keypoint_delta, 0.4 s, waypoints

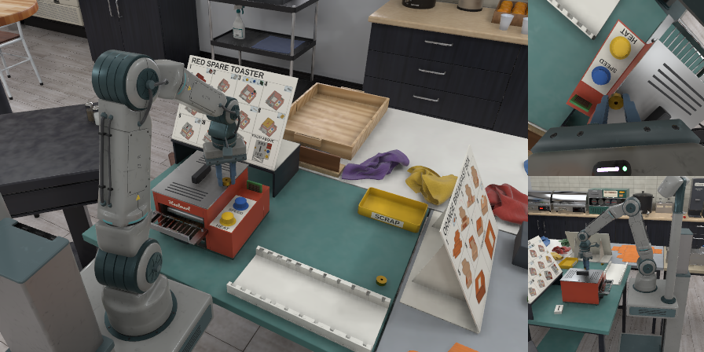R -106 728 1008, 0 100 -1, -96 0 -27, 25. Base. Camera 913, 0 58 82, 100 0 0

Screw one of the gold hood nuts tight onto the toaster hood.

R500500500475500495525500505
